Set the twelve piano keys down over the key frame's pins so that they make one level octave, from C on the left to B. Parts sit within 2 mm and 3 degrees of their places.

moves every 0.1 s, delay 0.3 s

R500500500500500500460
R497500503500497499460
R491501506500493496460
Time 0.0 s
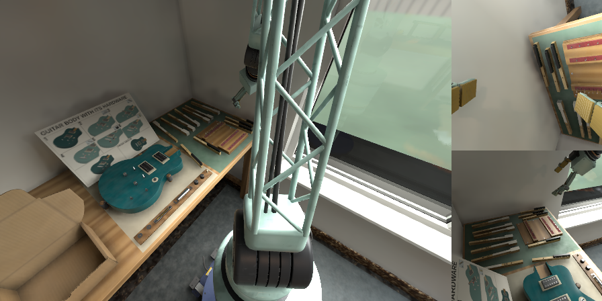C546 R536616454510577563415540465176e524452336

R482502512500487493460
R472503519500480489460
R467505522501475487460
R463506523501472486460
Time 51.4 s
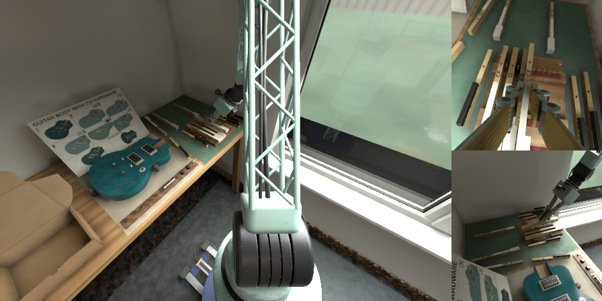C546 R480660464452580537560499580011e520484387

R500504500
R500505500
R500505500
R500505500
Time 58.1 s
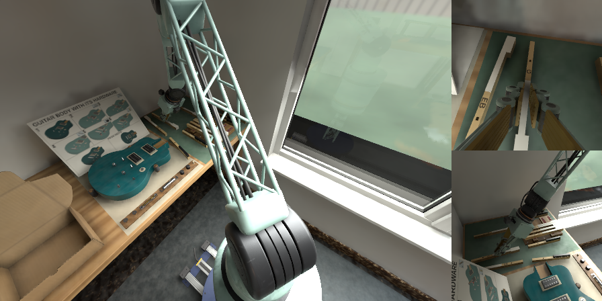C546 R401674489453580537561500579011e467509397

R515461496
R530466492
R543479490
R551492489
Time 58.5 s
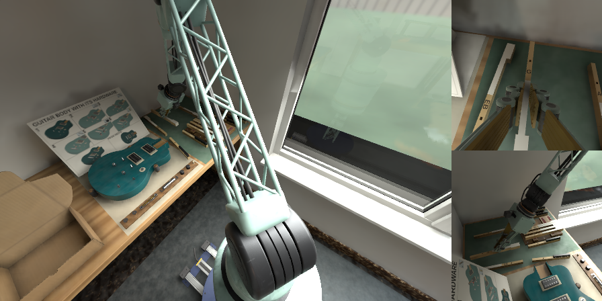C546 R402666489453580537562500579011e469503393

R553499488
R554501488
R554502487
R553502487
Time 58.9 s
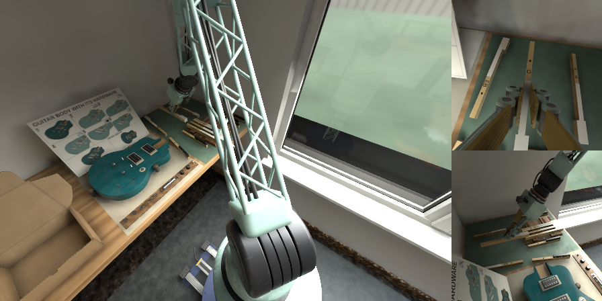C546 R418655485453580538562499579011e481492388

R553502488
R553501487
R554502487
R553502488
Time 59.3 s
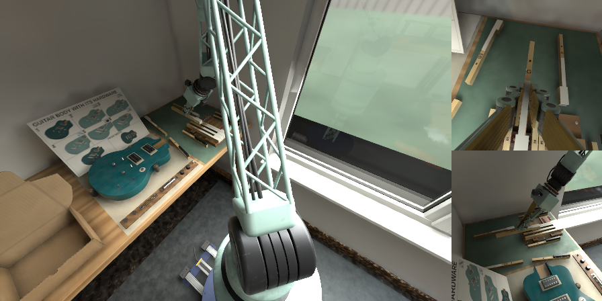C546 R444655479452579538562500579011e495488387

R551502489499499499500
R544503489
R538504491
R529508494
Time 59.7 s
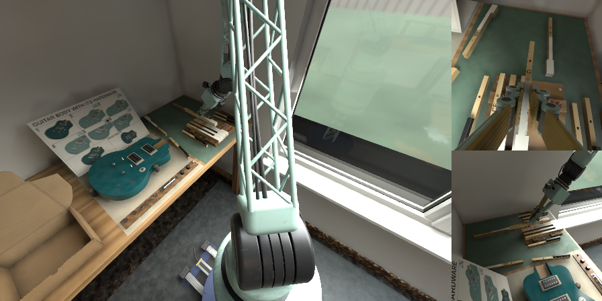C546 R467655474452579537561500579011e510484386

R521510496
R511511498
R505508498
R502505499
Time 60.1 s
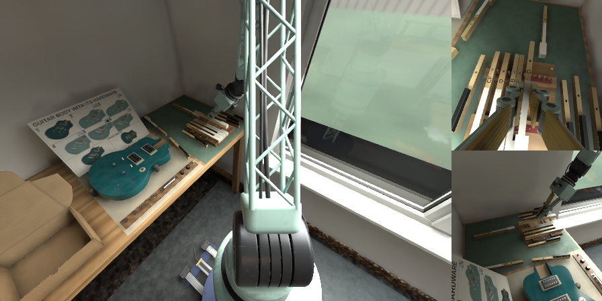C546 R481657470452580537561500579011e521484386

hold
hold
hold
hold
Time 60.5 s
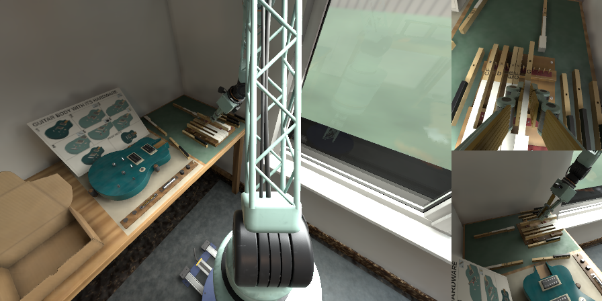C546 R484660470453580537561500579011e523486388

R500501500
R500502500500500499500
hold
R500502500
R500503500
R500504500
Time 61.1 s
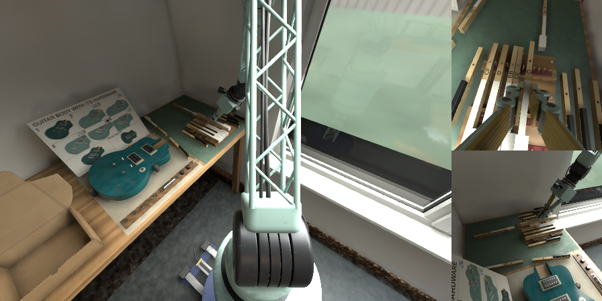C546 R484661470453580536561499579011e522486388

R500504500
R500504500
R500505500
R500505500
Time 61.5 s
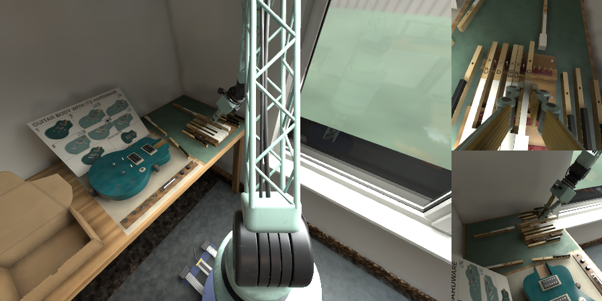C546 R484662470454581536561499579011e522487389

R500505500
R500505500
R500505500
R500505500
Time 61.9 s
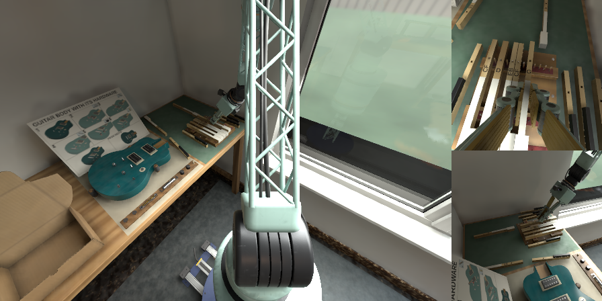C546 R484664470453581536561499579011e522488391

R500505500
hold
R500502500
hold
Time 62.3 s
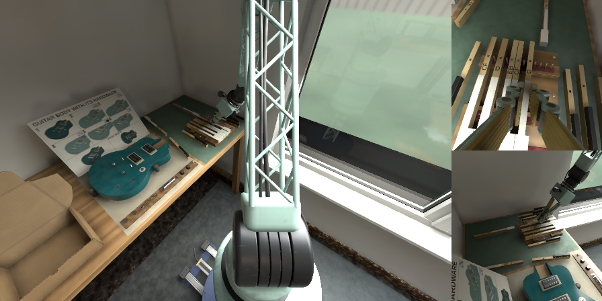C546 R484666470453581536561499579011e522490392

hold
hold
R500500500500500500510
hold
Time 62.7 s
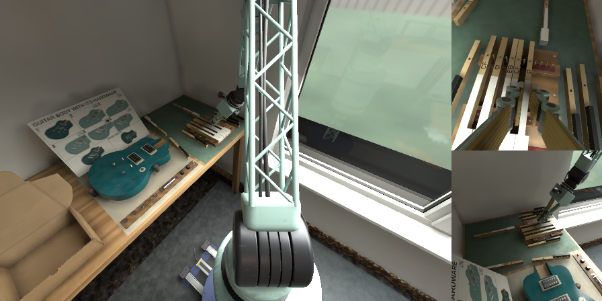C546 R484667470453581536561499579011e522491393

R500495500
R500488500
R494480505
R483474516
R472478527
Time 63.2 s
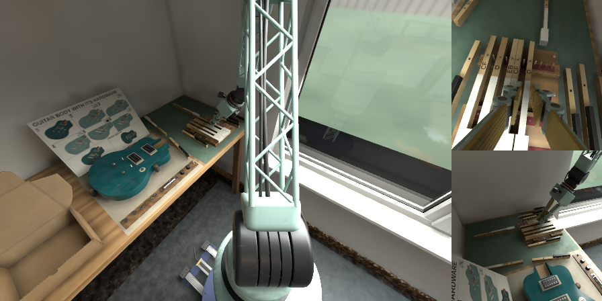C546 R484667470453581537561499579020e522490392

R464489534
R461497538500500501500
R460499539
R461499539
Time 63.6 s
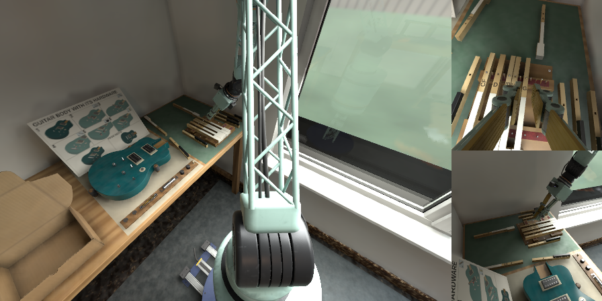C546 R479658475453581537561499579021e518486388

R460500538
R460499539503501502500
R460499539
R461501538
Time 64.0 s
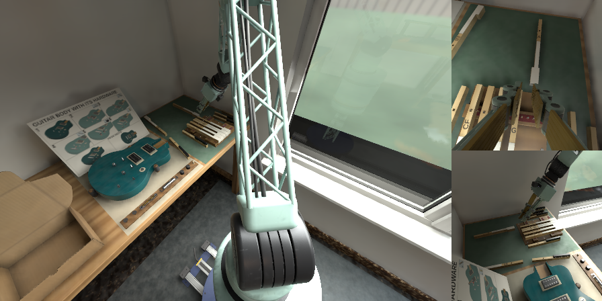C546 R462657491453581535560501580021e508493394

R461505538
R466511533
R474518525
R484519516
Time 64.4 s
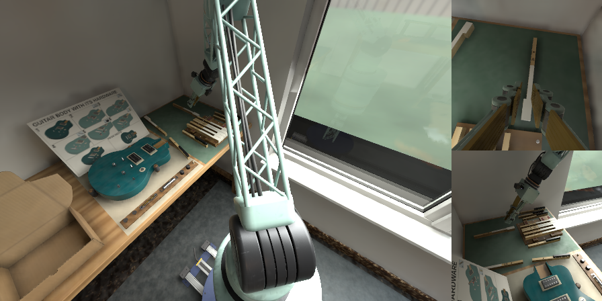C546 R443657509453581535560501580021e498502401

R493516508
R498509503
R500505500
R500502500
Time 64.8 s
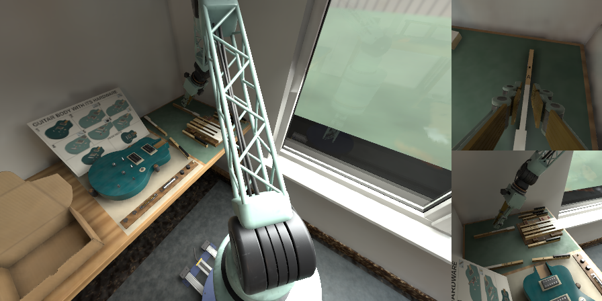C546 R432664520453581535560501580021e491513408

hold
hold
R500505500
R500510500
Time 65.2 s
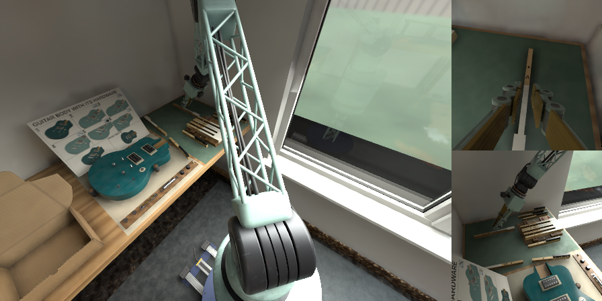C546 R432667521452580537561500579021e490515409

R500513500
R500511500
R500509500
R500509500
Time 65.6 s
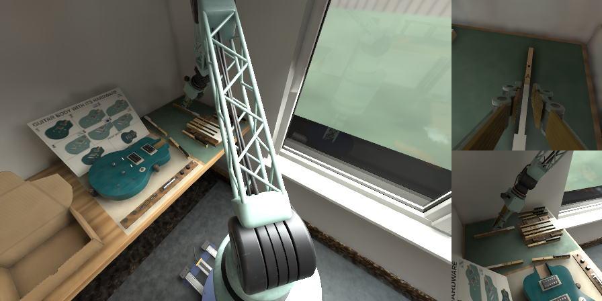C546 R432669521452580537561500579021e490516410

hold
hold
hold
R500500500500500500479
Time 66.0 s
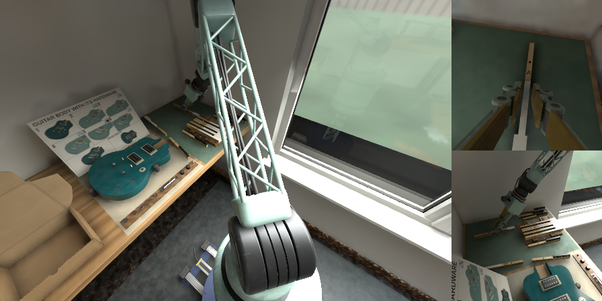C546 R432673521452580537561500579021e490519411

R500501500
hold
hold
hold
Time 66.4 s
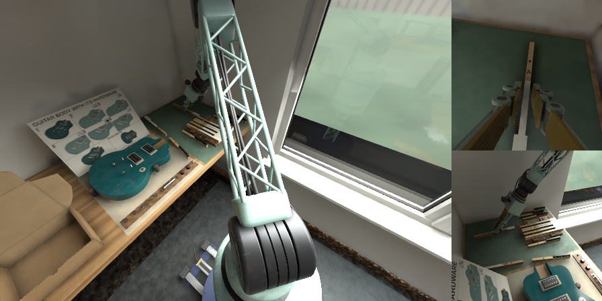C546 R432673521452580537561500579021e490519411

hold
R500492500
R501482500
R505468496
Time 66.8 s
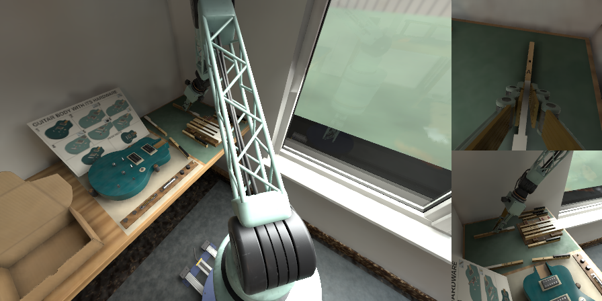C546 R432674521452580537561500579011e490520412

R511461491
R523465480
R534478472
R540491468
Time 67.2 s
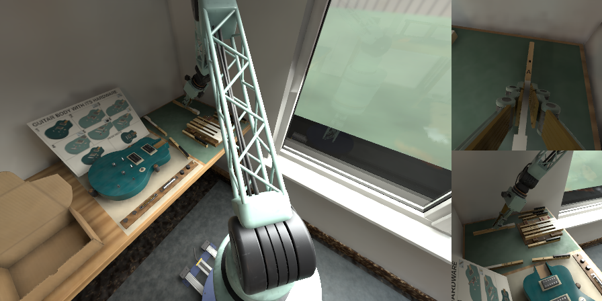C546 R433664520452579538561499579011e491514408

R542497466
R542501465
R542501465
R542501465
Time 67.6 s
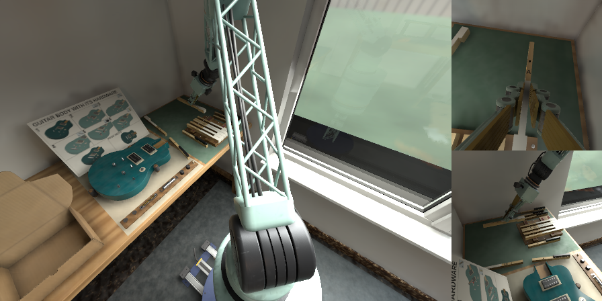C546 R445655510452579539562499579011e499500400

R542502465
R541502466
R539502467
R535503471
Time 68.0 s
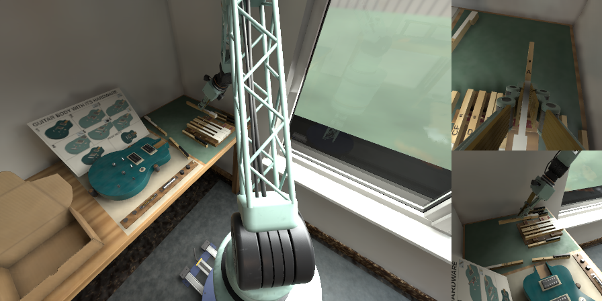C546 R464655495452579539562499579011e510492394

R529504476
R522508481
R516511486
R509511492
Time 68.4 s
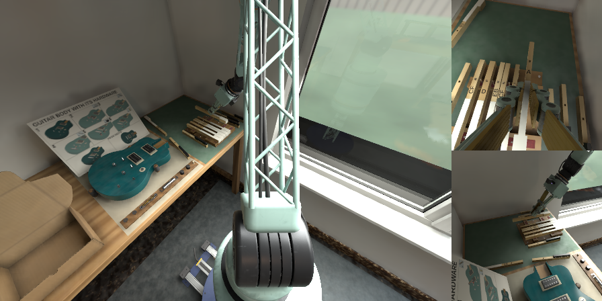C546 R480655482452579539562499579011e521487389

R504509496
R501505499
R500502500
hold
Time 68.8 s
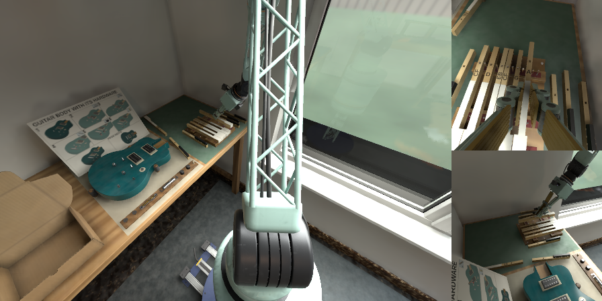C546 R488659475452579537561500579011e526487389

hold
hold
R500501500499500500500
R500502500499500499500
R500503500
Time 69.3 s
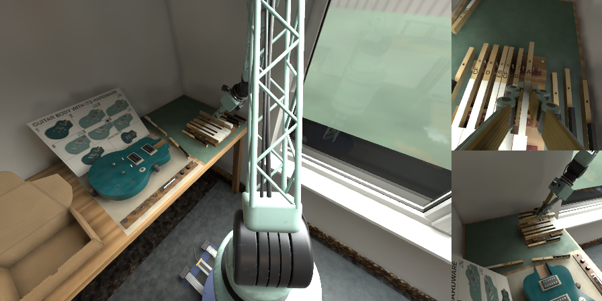C546 R488660475452580537561500579011e526488390

R500502500
R500503500
R500504500
R500504500
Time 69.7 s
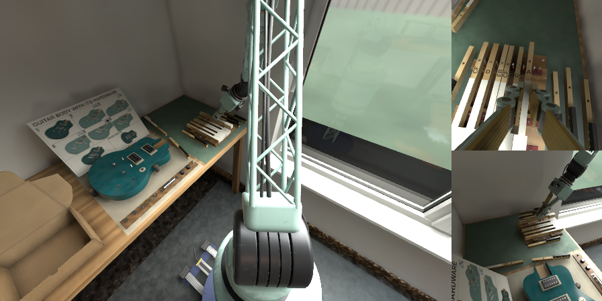C546 R488661475453580536561500579011e525488390

R501504500
R501505500
R500506500
R500506500
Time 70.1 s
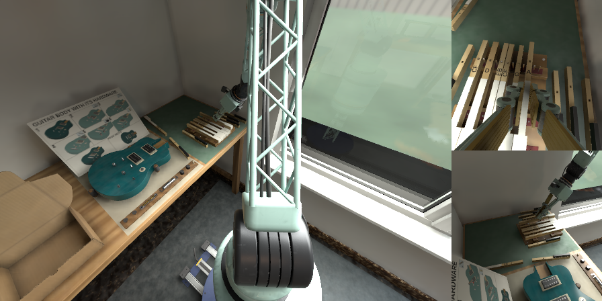C546 R488663475453580536561500579011e525489391

R500505500
R500505500
R500505500
R500505500
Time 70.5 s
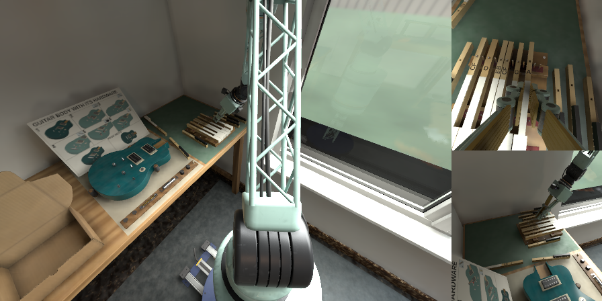C546 R488665475453580536561500579011e526491393

R500503500
R500501500
hold
hold
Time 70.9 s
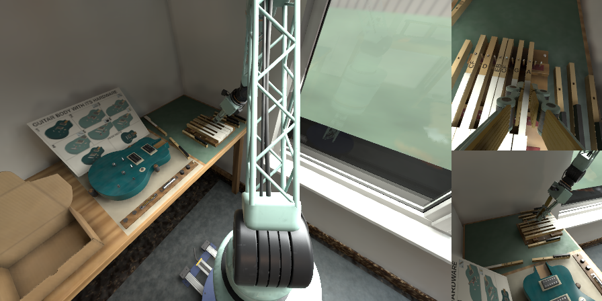C546 R488667475453580536561500579011e526492394

R500500500500500500510
hold
R500496500
R500489500
R494479499501500499500
R485470500502499498500
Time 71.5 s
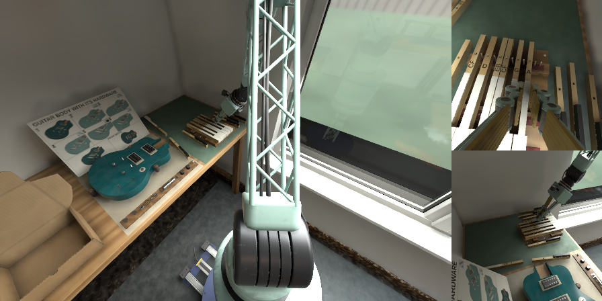C546 R488667475452580537561500579018e526493395

R471472501504498496500
R458483503505499492500
R451494504505500489500
R452498503504502486500
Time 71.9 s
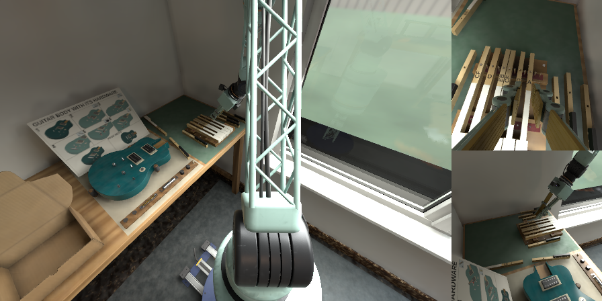C546 R484657475454580538560497580021e523487389

R456499503503503485500
R454500502502503485500
R458500503501504487500
R466499502500503490500
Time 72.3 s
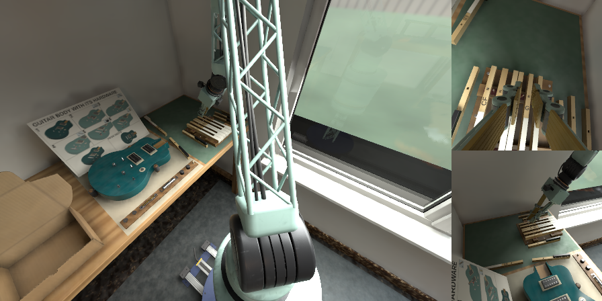C546 R464655477468584543559482579021e504482382

R474498502500502492500
R477498504501502493500
R475499504501503493500
R469498505500504493500
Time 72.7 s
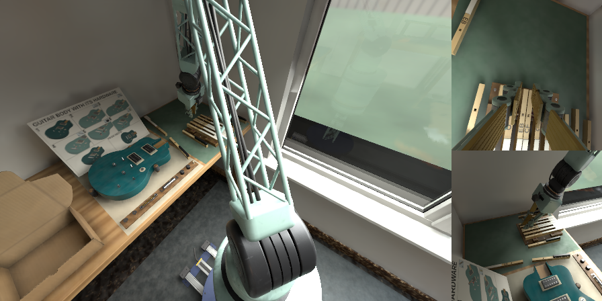C546 R448655477484588544558472576021e485482378

R463499504498505492500
R458500503496506491500
R456500503495506492500
R454500503493507495500
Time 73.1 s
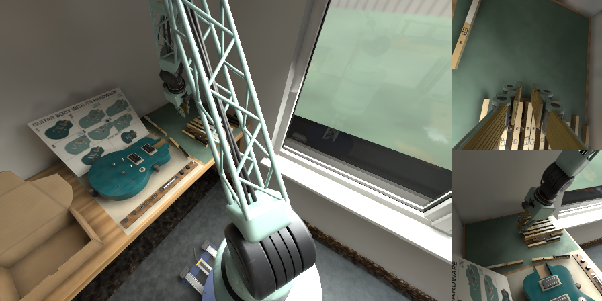C546 R436655478496590544558466574021e473485377

R452501503490507498500
R450502503487507500500
R448503502485506504500
R448506502484504507500
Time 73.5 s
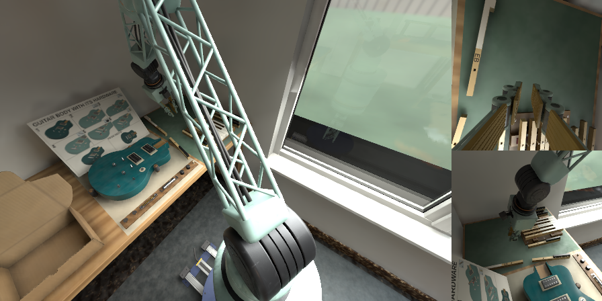C546 R416655480509594534563468571021e457494377

R450511503485502509500
R457520504488500508500
R471525503493499506500
R484526502496499505500
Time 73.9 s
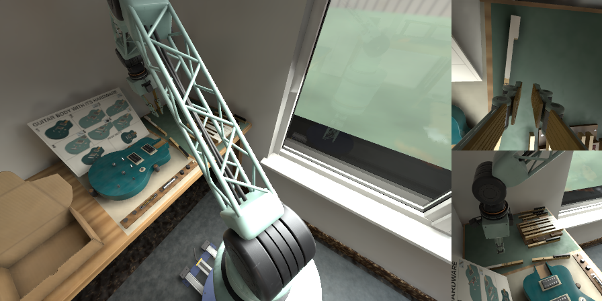C546 R394656480507599511569487571021e446509385

R494520502
R499513503500500502500
hold
hold
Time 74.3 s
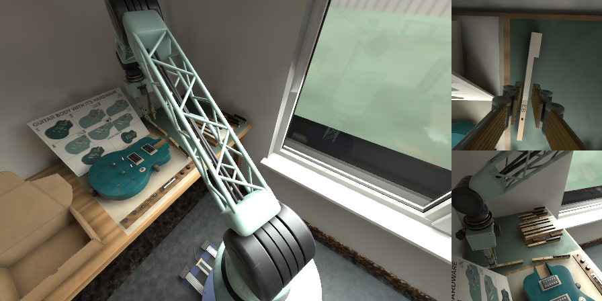C546 R382666481501600500569499572021e440526394

R502500500
hold
R500502501
R500506501
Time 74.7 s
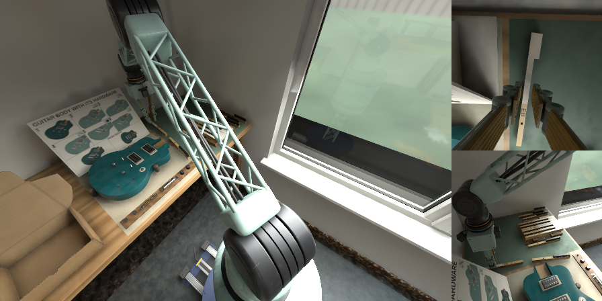C546 R382668481500600500569500572021e440528395

R500511500
R500513500
R500511500
R500509500
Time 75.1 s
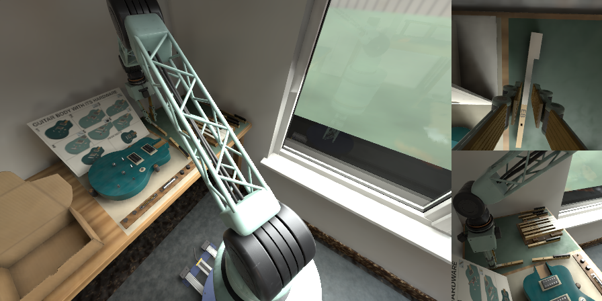C546 R382670481500600500569500572021e440528395

R500507500
hold
hold
R500500500500500500479
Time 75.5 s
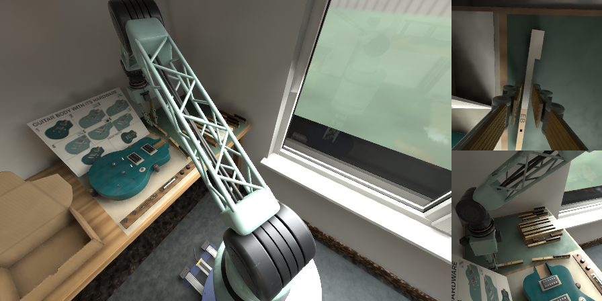C546 R382674481500600500569500572021e439531396

hold
hold
hold
hold
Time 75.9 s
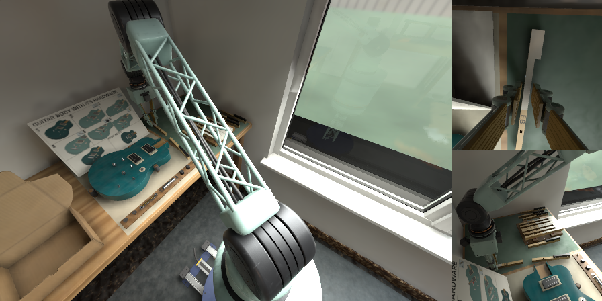C546 R382675481500600500569500572018e439531396

hold
R500492500
R500482500
R501466500
R504457500
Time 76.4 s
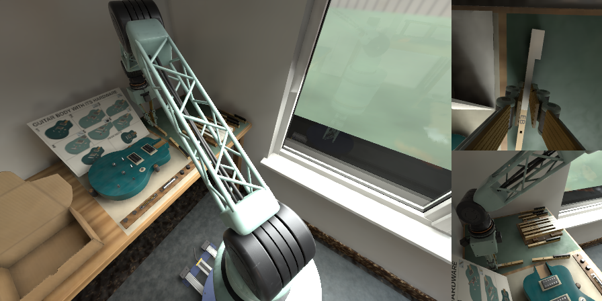C546 R382675481500600500569500572011e439531396

R518458500
R533468501
R546483500499506500500
R551494500499513500500
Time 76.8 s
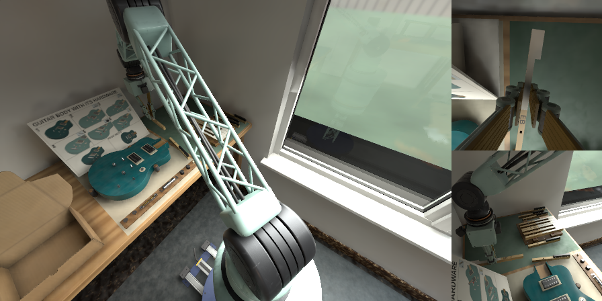C546 R384660481500600501569499572011e441524393

R550499500499524499500
R546499500498533499500
R541500500499537499500
R538500500499538498500
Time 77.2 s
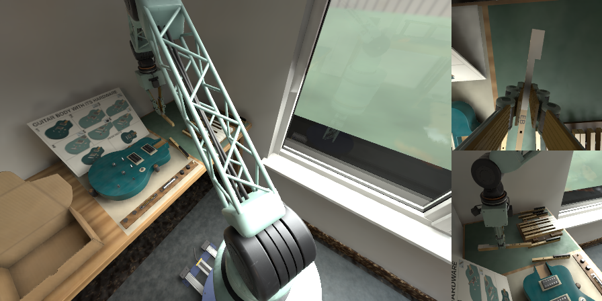C546 R403653481499600501579500562011e453511391

R537500499499539498500
R537500500499539499500
R536499500500538499500
R536500500500539499500
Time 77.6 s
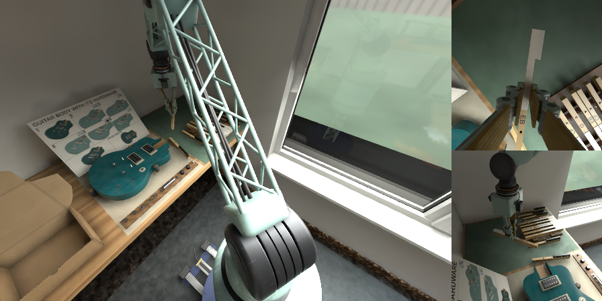C546 R421654481499600500600501509011e464504392

R536500500499539499500
R537499500499538499500
R537500500499538499500
R537500500500539499500
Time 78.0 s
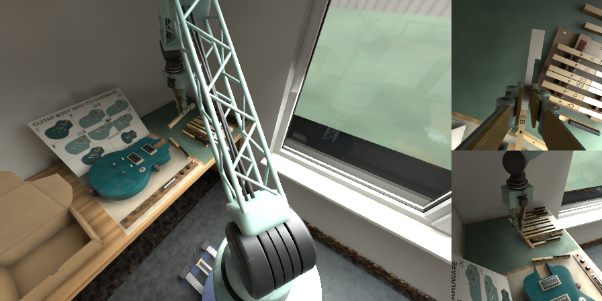C546 R437653481500600501587501451011e472500392

R536500500500539499500
R536499500500539499500
R537499500500538499500
R537500500499538499500
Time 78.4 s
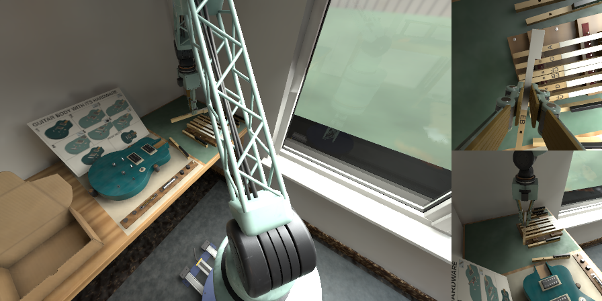C546 R453654481499600500545500411011e481497392

R537500500499539499500
R538500500500538499500
R543501500500535499500
R545504500500530499500
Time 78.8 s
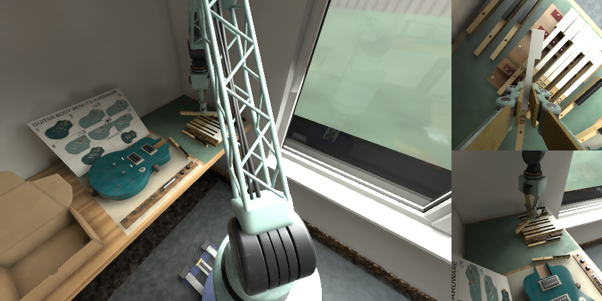C546 R469653480499600500488500401011e490494392

R537512500500519499500
R525519500500508499500
R511519500
R503513500500500499500
